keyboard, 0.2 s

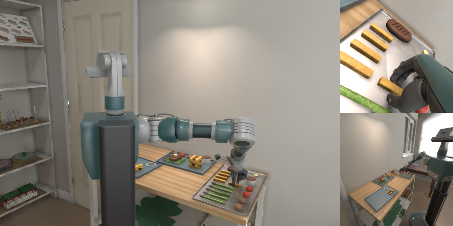R 375 672 1268, -2 100 3, 50 -1 86, 24, tips 15 27 124, 24 66 125, 6 66 125, -10 40 66, -22 39 59. Base. Camera 691, 1 22 98, 100 -3 0

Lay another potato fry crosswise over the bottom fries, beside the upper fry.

> d1 r1 x8 thumb 0 5 0 index 0 -5 0 middle 0 -4 0
